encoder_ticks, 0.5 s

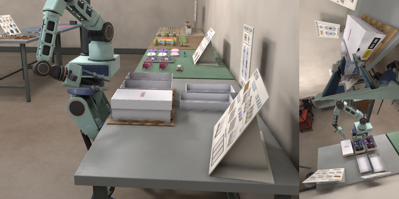R joints 109 51 1 105 39 89 86, 114 -320 146, 82 47 -32, -9 -45 -89, 30. Torso joints 376. Base. Camera 448 -1792 524, -8 95 -29, 100 9 0
3284,2633,2057,3242,2496,3060,3022,30,376,0,0,2048

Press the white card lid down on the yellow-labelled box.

3152,2494,2121,3224,2321,2995,2905,30,376,0,0,2048
